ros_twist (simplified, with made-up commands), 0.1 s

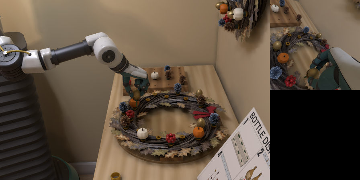R 469 -576 146, 0 0 -100, 100 10 0, 18, tips 15 31 124, 24 63 125, 5 64 125, -10 42 56, -22 42 51. Base. Camera 90 -1549 721, 32 82 -47, 92 -39 -6

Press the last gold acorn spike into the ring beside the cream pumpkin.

twist: {linear: {x: -0.048, y: -0.154, z: -0.096}, angular: {x: -0.03, y: 0.02, z: -0.19}}
gripper: {position: 0.004}
thumb: {thumb_x: 0.000, thumb_y: 0.000, thumb_z: 0.000}
index: {index_x: 0.000, index_y: 0.000, index_z: 0.000}
middle: {middle_x: 0.000, middle_y: 0.000, middle_z: 0.000}
ring: {ring_x: 0.000, ring_y: 0.000, ring_z: 0.000}
little: {little_x: 0.000, little_y: 0.000, little_z: 0.000}
cmd_vel: {linear: {x: 0.000, y: 0.000}, angular: {z: 0.00}}
